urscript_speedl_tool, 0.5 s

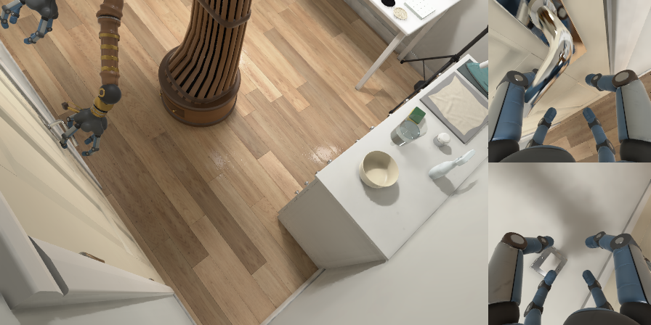R -684 1078 928, -64 58 -51, 63 0 -78, 90, tips 0 -55 179, 54 0 178, 0 54 178, -54 0 178. L -495 1331 587, -55 70 -46, -69 -7 72, 90, tips 0 55 179, 56 -1 179, 0 -55 179, -55 0 179. Camera 2245, 15 92 37, 99 -16 0

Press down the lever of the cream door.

speedl(in_tool([0.000, 0.000, 0.001, 0.00, 0.00, 0.00]), a=5) # right
rq_move(138) # right
set_thumb([0.000, 0.000, 0.000]) # right
set_index([0.000, 0.000, 0.000]) # right
set_middle([0.000, 0.000, 0.000]) # right
set_ring([0.000, 0.000, 0.000]) # right
speedl(in_tool([-0.042, 0.037, 0.016, -0.18, -0.02, -0.14]), a=5) # left
rq_move(138) # left
set_thumb([0.000, 0.000, 0.000]) # left
set_index([0.000, 0.000, 0.000]) # left
set_middle([0.000, 0.000, 0.000]) # left
set_ring([0.000, 0.000, 0.000]) # left
